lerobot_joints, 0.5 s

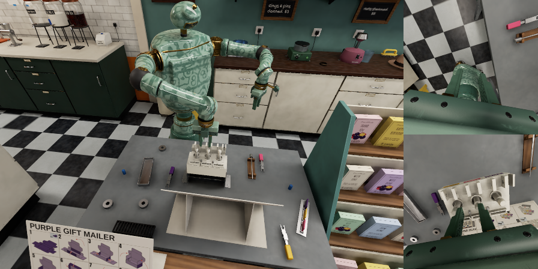R joints 108 34 -116 78 -102 88 -120, 556 -238 230, 1 -1 -100, 72 70 0, 30. L joints 92 41 -89 97 123 -109 -74, 492 199 237, 0 -1 -100, 25 -97 0, 34. Torso joints 382. Base. Camera 1063 -657 858, -59 47 -66, 61 79 1
{"right_j1.pos": 107.7, "right_j2.pos": 34.0, "right_j3.pos": -115.8, "right_j4.pos": 78.3, "right_j5.pos": -101.9, "right_j6.pos": 88.0, "right_j7.pos": -120.0, "right_grip.pos": 27, "left_j1.pos": 91.8, "left_j2.pos": 40.6, "left_j3.pos": -88.5, "left_j4.pos": 96.7, "left_j5.pos": 122.8, "left_j6.pos": -108.8, "left_j7.pos": -74.3, "left_grip.pos": 31, "t1.pos": 382.4, "forward.pos": 0.0, "left.pos": 0.0, "turn_left.pos": 0.0}

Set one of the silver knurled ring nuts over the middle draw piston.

{"right_j1.pos": 114.3, "right_j2.pos": 52.6, "right_j3.pos": -119.1, "right_j4.pos": 109.8, "right_j5.pos": -109.3, "right_j6.pos": 88.0, "right_j7.pos": -106.8, "right_grip.pos": 50, "left_j1.pos": 91.8, "left_j2.pos": 40.6, "left_j3.pos": -88.5, "left_j4.pos": 96.7, "left_j5.pos": 122.8, "left_j6.pos": -108.8, "left_j7.pos": -74.3, "left_grip.pos": 31, "t1.pos": 382.3, "forward.pos": -0.1, "left.pos": -0.1, "turn_left.pos": 0.0}
